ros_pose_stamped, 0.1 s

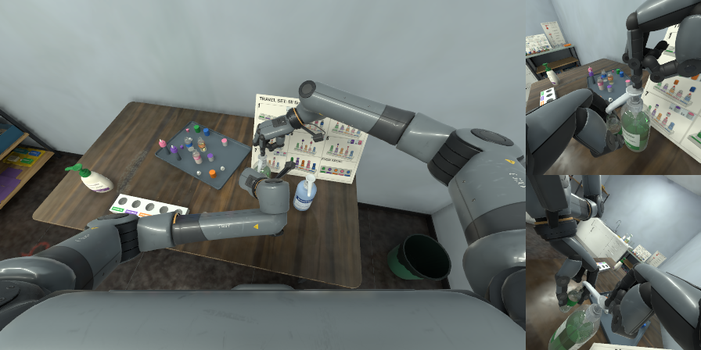R 559 -1 196, -5 31 -95, -17 93 31, 0, tips 24 44 81, 23 47 124, 6 44 75, -13 40 67. L 492 13 122, 40 -22 -89, -50 -86 -2, 21, tips 17 -27 123, 25 -63 125, 6 -65 124, -14 -43 56. Base. Head 0 57. Camera 119 0 727, 55 0 -84, 0 -100 0
right_pose: {position: {x: 0.5593, y: -0.0014, z: 0.1955}, orientation: {x: 0.087, y: -0.983, z: -0.158, w: 0.013}}
right_gripper: {position: 0.0000}
right_thumb: {thumb_x: 0.0236, thumb_y: 0.0441, thumb_z: 0.0805}
right_index: {index_x: 0.0234, index_y: 0.0468, index_z: 0.1237}
right_middle: {middle_x: 0.0056, middle_y: 0.0441, middle_z: 0.0755}
right_ring: {ring_x: -0.0131, ring_y: 0.0404, ring_z: 0.0669}
left_pose: {position: {x: 0.4918, y: 0.0132, z: 0.1224}, orientation: {x: 0.938, y: -0.256, z: 0.226, w: 0.053}}
left_gripper: {position: 0.0208}
left_thumb: {thumb_x: 0.0173, thumb_y: -0.0271, thumb_z: 0.1233}
left_index: {index_x: 0.0250, index_y: -0.0634, index_z: 0.1250}
left_middle: {middle_x: 0.0056, middle_y: -0.0653, middle_z: 0.1240}
left_ring: {ring_x: -0.0136, ring_y: -0.0429, ring_z: 0.0564}
base: {forward: 0.0000, left: 0.0000, turn_left: 0.000}
head: {pan: -0.002, tilt: 0.994}

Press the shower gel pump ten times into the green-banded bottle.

right_pose: {position: {x: 0.5593, y: -0.0016, z: 0.1768}, orientation: {x: 0.087, y: -0.984, z: -0.156, w: 0.013}}
right_thumb: {thumb_x: 0.0236, thumb_y: 0.0443, thumb_z: 0.0806}
right_index: {index_x: 0.0236, index_y: 0.0470, index_z: 0.1241}
right_middle: {middle_x: 0.0056, middle_y: 0.0441, middle_z: 0.0754}
right_ring: {ring_x: -0.0130, ring_y: 0.0406, ring_z: 0.0671}
left_pose: {position: {x: 0.4924, y: 0.0133, z: 0.1216}, orientation: {x: 0.939, y: -0.255, z: 0.226, w: 0.054}}
left_gripper: {position: 0.0060}
left_thumb: {thumb_x: 0.0199, thumb_y: -0.0479, thumb_z: 0.1174}
left_index: {index_x: 0.0240, index_y: -0.0508, index_z: 0.1211}
left_middle: {middle_x: 0.0056, middle_y: -0.0564, middle_z: 0.1209}
left_ring: {ring_x: -0.0135, ring_y: -0.0430, ring_z: 0.0564}
base: {forward: -0.0001, left: 0.0000, turn_left: 0.000}
